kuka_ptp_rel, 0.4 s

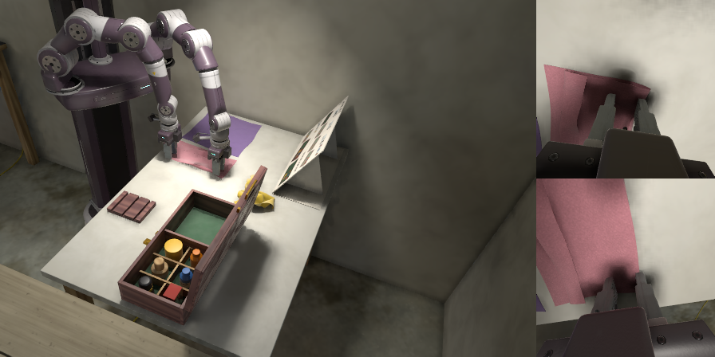R joints -47 42 38 87 0 12 20, 309 75 19, 0 0 -100, 45 -89 0, 28. L joints -3 54 27 73 0 25 30, 501 170 19, 1 0 -100, 45 -89 0, 28. Torso joints 766. Base. Camera 1464 -592 1060, -51 56 -66, 67 74 11

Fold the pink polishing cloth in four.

R: PTP_REL {A1 0.05, A2 1.00, A3 0.15, A4 -0.68, A5 0.03, A6 -0.47, A7 -0.08}
L: PTP_REL {A1 -0.01, A2 0.85, A3 0.00, A4 -0.63, A5 -0.02, A6 -0.22, A7 0.03}
